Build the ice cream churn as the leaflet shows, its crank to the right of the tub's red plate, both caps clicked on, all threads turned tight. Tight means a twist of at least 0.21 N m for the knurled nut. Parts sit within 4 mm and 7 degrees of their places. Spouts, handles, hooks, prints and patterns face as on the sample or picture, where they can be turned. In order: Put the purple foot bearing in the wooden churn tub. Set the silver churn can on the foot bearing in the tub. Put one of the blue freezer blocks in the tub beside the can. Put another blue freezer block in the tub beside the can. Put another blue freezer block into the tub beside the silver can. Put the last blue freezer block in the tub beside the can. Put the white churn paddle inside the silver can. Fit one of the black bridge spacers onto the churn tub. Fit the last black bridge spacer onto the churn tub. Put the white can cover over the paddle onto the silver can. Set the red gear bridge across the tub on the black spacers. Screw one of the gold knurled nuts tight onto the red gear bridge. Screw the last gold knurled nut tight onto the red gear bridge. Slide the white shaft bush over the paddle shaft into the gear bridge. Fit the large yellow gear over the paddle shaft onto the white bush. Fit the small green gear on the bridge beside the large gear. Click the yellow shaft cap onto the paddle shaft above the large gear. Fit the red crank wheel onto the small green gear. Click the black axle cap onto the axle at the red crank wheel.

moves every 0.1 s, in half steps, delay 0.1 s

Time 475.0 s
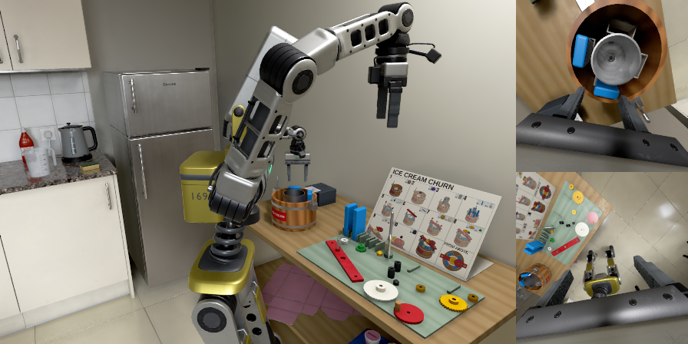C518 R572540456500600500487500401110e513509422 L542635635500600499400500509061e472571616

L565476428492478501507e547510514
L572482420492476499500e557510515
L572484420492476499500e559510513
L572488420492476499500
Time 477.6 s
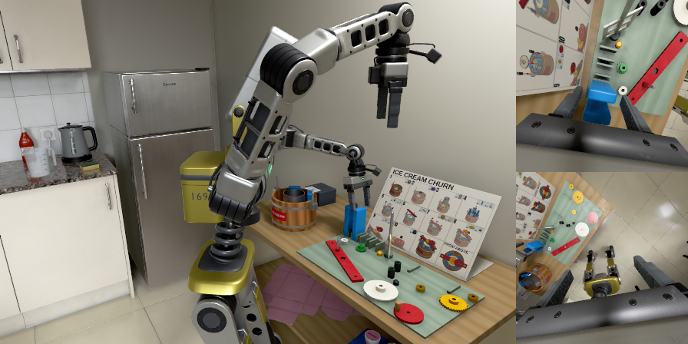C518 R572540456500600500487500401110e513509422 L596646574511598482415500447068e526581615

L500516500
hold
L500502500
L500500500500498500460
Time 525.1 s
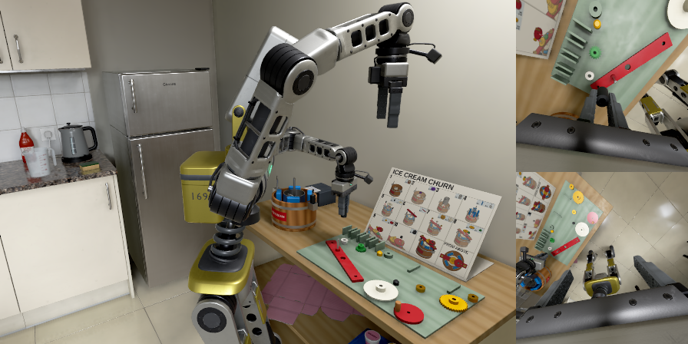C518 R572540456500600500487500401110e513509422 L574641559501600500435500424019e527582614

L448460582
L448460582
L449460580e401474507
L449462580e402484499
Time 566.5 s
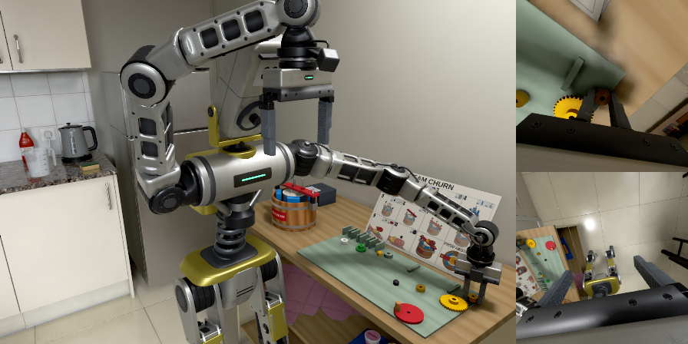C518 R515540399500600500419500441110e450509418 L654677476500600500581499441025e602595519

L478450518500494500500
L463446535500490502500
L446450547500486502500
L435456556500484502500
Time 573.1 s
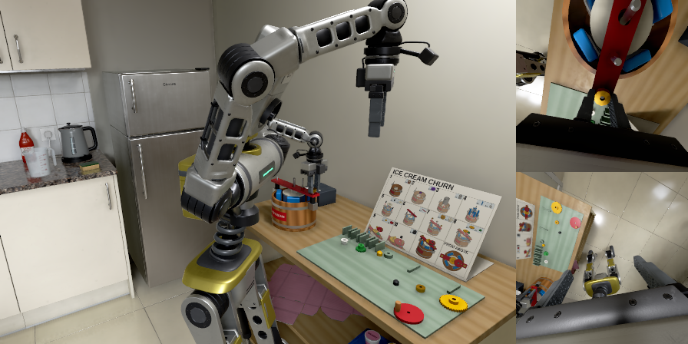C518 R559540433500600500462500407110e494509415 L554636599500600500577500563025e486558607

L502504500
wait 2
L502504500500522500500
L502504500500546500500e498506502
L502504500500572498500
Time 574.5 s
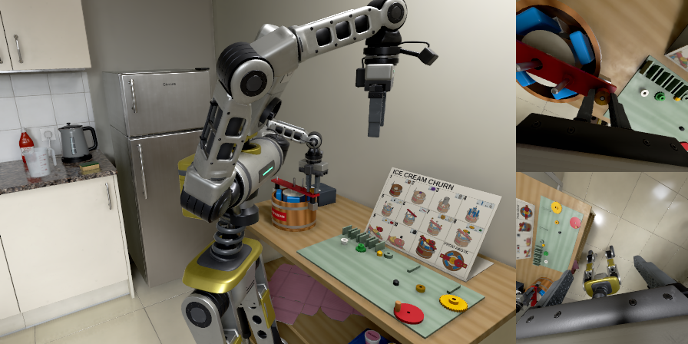C518 R559540433500600500462500407110e494509415 L553636599500600500570500429025e485560608

L504504500500604498500e498506500
L504504500498604500500
L504504500498602500500e500508502
L504504500500602500500
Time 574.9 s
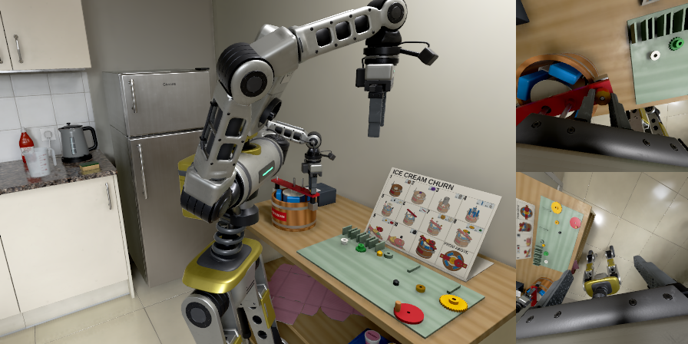C518 R559540433500600500462500407110e494509415 L552636600500600500500500400025e484561607

L504504500500604500500e498508502
L504504498498604500500
L504504498498602500500
L504504498500604500500e502506502
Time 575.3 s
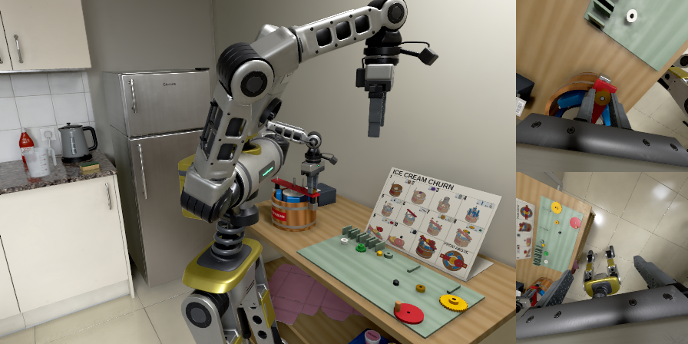C518 R559540433500600500462500407110e494509415 L553636600500600500430500428025e484562608

L504504498500604500500
L504504498498602500500
L504504496498602500500e500508502
L504504496500604500500
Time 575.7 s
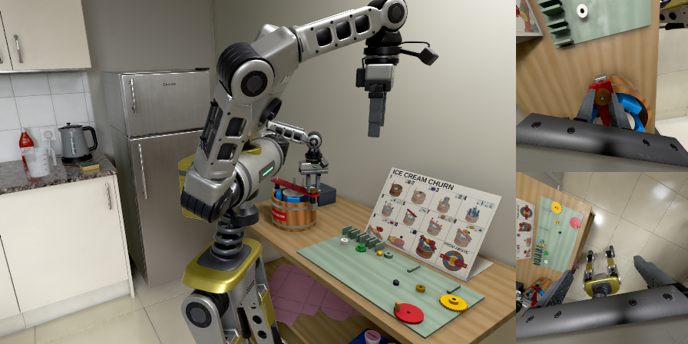C518 R559540433500600500462500407110e494509415 L553636600500600500400500497025e484562608

L504504496500604500500
L504504496500604500500e502506502
L502504496500602500500
L502504496500602500500
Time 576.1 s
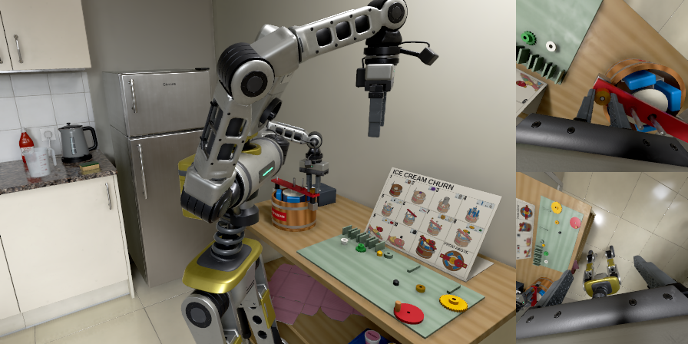C518 R559540432500600500462500407110e494509415 L554637600500600500427500568025e484563608

L502504496500600500500e502502500
L502504496500582500500
L502504498500558500500
L502504498500532500500
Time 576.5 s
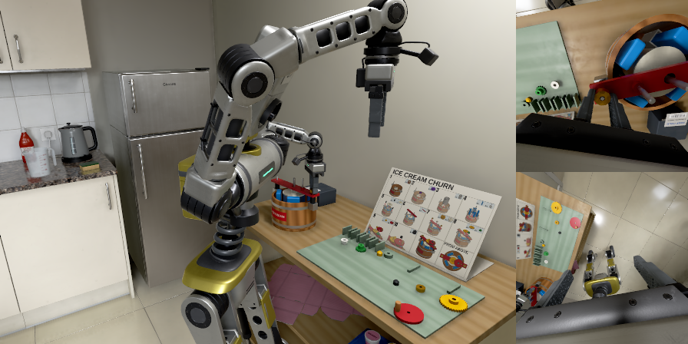C518 R559540432500600500462500407110e494509415 L554637600500600500488500599025e484563608

L502504498500512500500
hold
hold
L502504498500502500514
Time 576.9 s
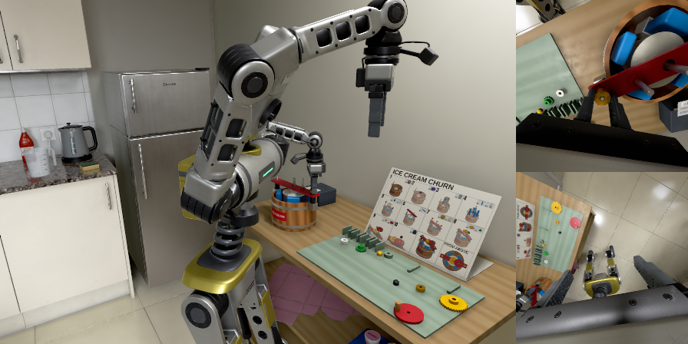C518 R559540433500600500462500407110e494509415 L554637600500600500503500600025e485563608

hold
hold
hold
L498498500500488500500e500506500
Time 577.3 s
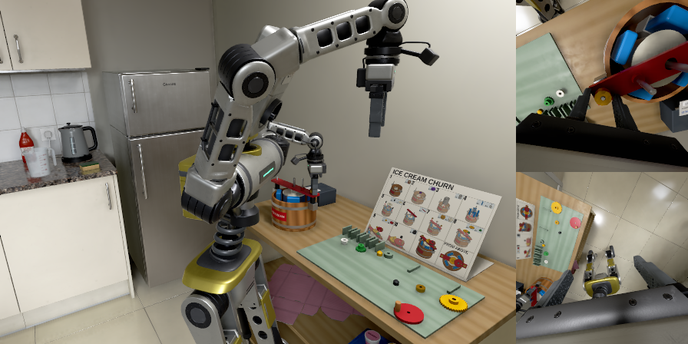C518 R560540433500600500462500407110e494509415 L554637599500600500503500600039e485563608

L498498500500466500500
L500500500500442500500
L500500500500418500500e502498500
L500500500500402500500
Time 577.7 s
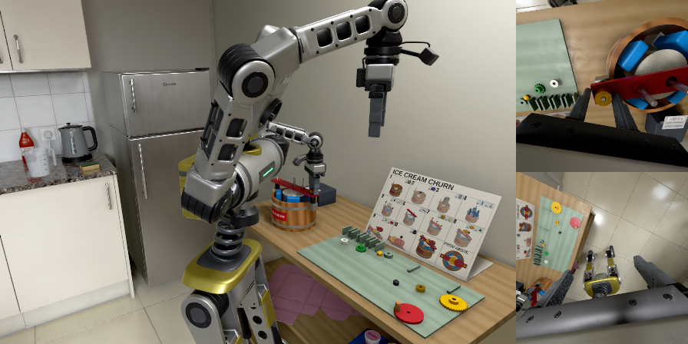C518 R559540433500600500462500407110e494509415 L554637599500600500470500596039e485563608

L498500502500398500500e498502500
L500500500500398500500
L500500500500396500500
L500500500500396500500e498500500
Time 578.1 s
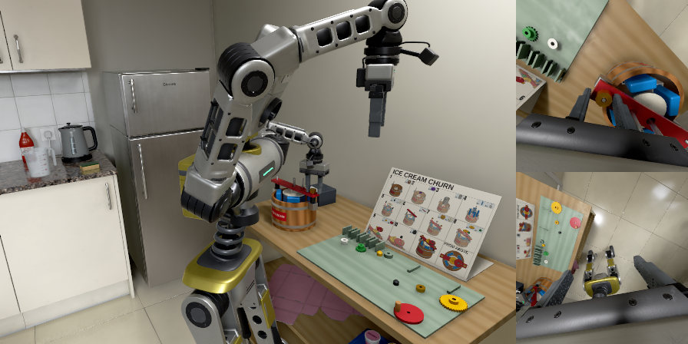C518 R559540433500600500462500407110e494509415 L554637599500600500412500547039e485563608

L500500500500398500500
L498500500500398500500
L500498500500398500500e498498500
L500498500500398500500
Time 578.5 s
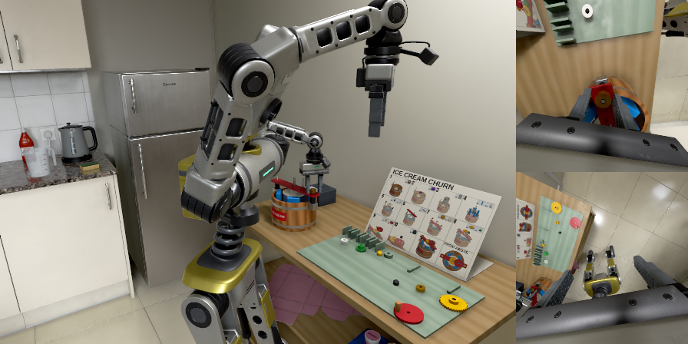C518 R559540433500600500462500407110e494509415 L554637599500600500404500471039e485562608

L500500500500398500500e498500500
L500500500500398500500
L498500500500398500500e498500500
L498500502500396500500
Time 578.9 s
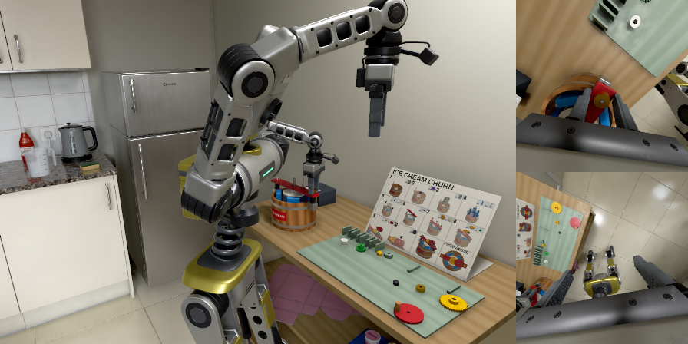C518 R559540433500600500462500407110e494509415 L554637599500600500462500408039e485562608

L500500500500396500500
L500500500500398500500e502494498
L500500500500398500500
L498500500500398500500e496502500
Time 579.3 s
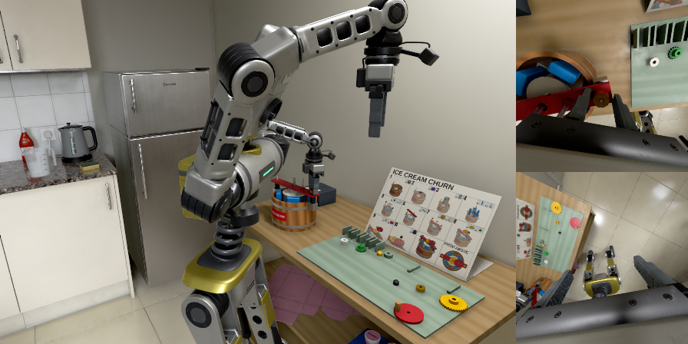C518 R559540432500600500462500407110e494509415 L554637599500600500529500404039e485561608

L498500500500398500500
L500500500500398500500
L500498500500398500500e502496498
L500498500500408500500
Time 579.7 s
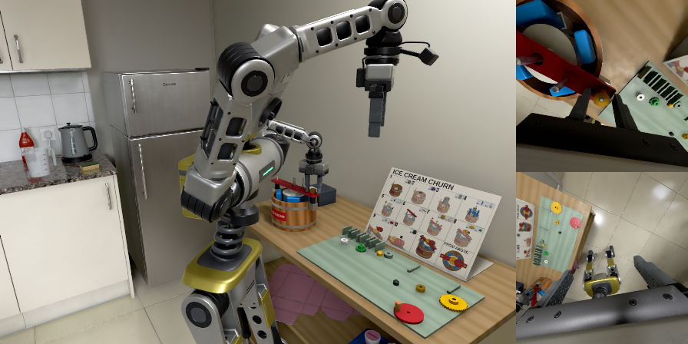C518 R559540433500600500462500407110e494509415 L553636599500600500592500462039e485560607

L500500500500430500500
L500500500500456500500
L500500500500482500500
Le500504500
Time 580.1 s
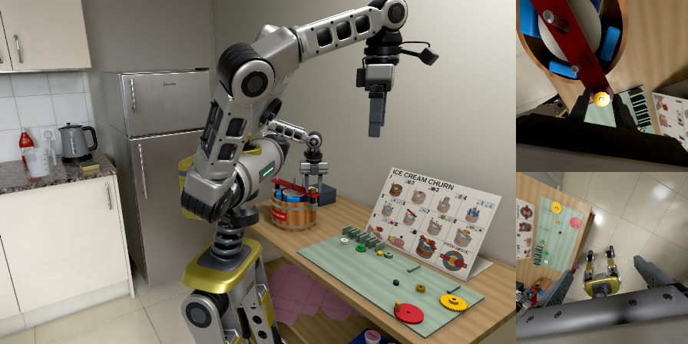C518 R559540433500600500462500407110e494509415 L553636599500600500600500497039e485559607

hold
L500500500500500500494
hold
L500500500500500500494
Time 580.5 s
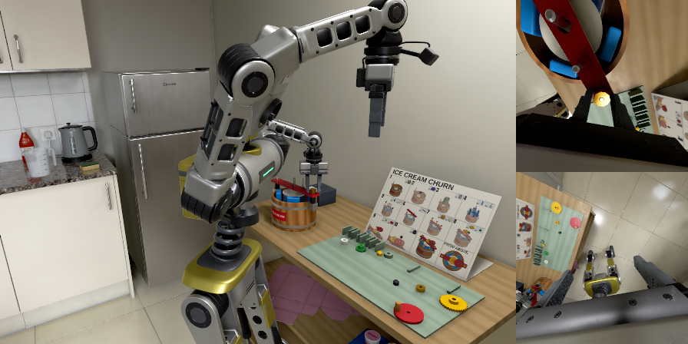C518 R559540433500600500462500407110e494509415 L553636599500600500600500497033e485559607

hold
L500500500500500500494
hold
hold
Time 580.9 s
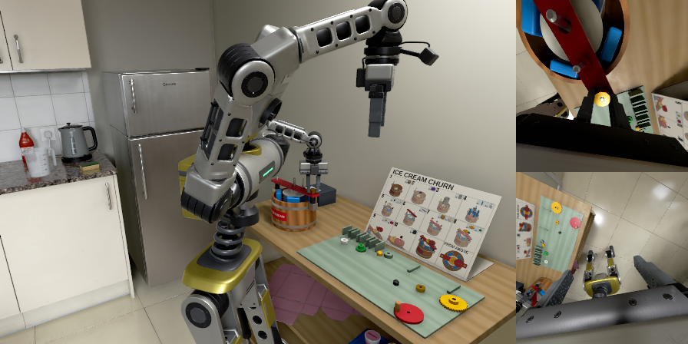C518 R559540433500600500462500407110e494509415 L553636600500600500600500497025e485559607

hold
L502500500500512500494
L502500500500532500500
L502500500500558500500e498506502
L500500500500584500500
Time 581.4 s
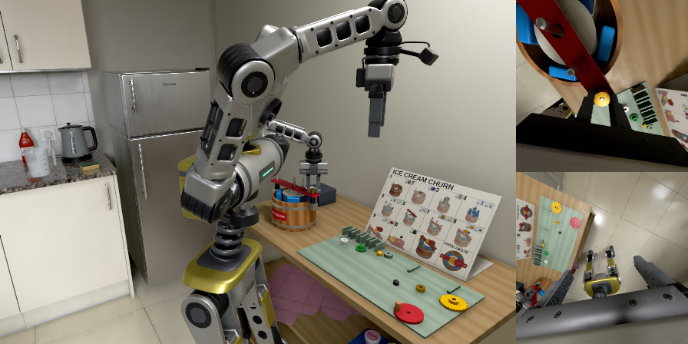C518 R559540433500600500462500407110e494509415 L553636600500600500598500480025e485559607

L502500500500598500500e498506502
L502500500500602500500
L502500500500602500500e496506502
L502500500500602500500
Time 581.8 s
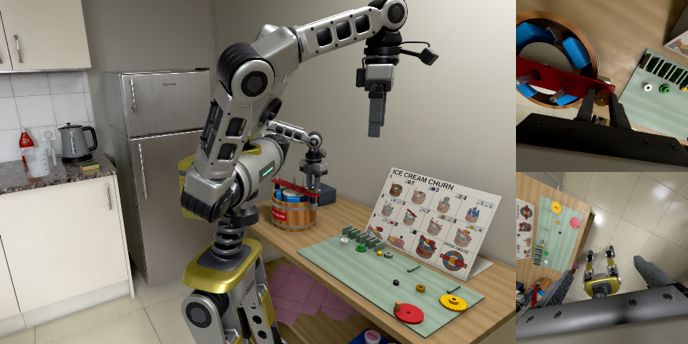C518 R559540433500600500462500407110e494509415 L553636600500600500559500419025e485560608

L502500500500602500500e496506502
L502500500500602498500
L502500500500602498500
L502500500500602500500e500504500
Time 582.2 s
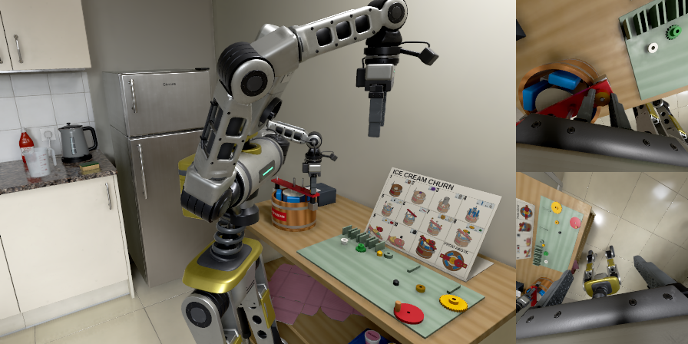C518 R559540433500600500462500407110e494508415 L553636600500600500485500401025e484561608

L502500498500602500500
L502500498500602500500e496508502
L502500498500604500500
L502500498500604500500
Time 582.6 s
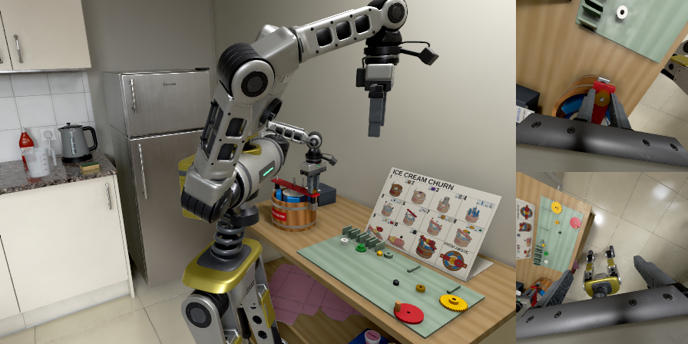C518 R559540433500600500462500407110e494509415 L553636600500600500420500440025e484562608

L502500498500602500500e496506502
L502500498500602500500
L500500498500602500500e498506500
L500500498500602500500
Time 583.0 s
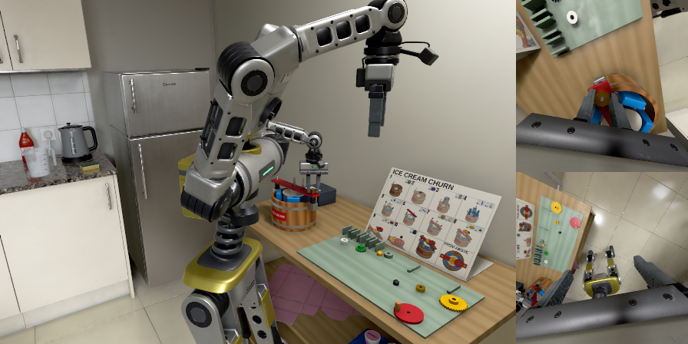C518 R559540433500600500462500407110e494508415 L553637600500600500401500514025e484563608

L500500498500602500500
L500500498500602500500e500504500
L500500498500602500500
L500500498500604500500e502506500
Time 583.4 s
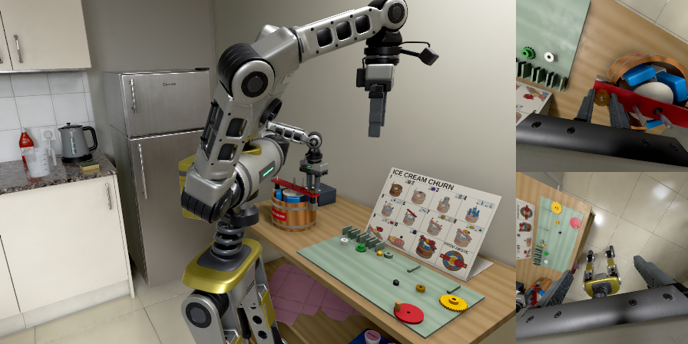C518 R559540433500600500462500407110e494509415 L553637600500600500440500580025e484563608

L500500498500592500500
L500500498500570500500
L500500500500544500500
L500500500500518500500
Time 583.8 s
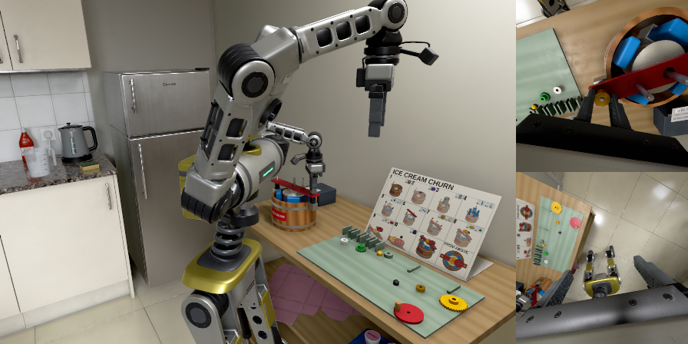C518 R559540433500600500462500407110e494509415 L553637600500600500497500600025e484563608

hold
hold
L500500498500500500514
hold
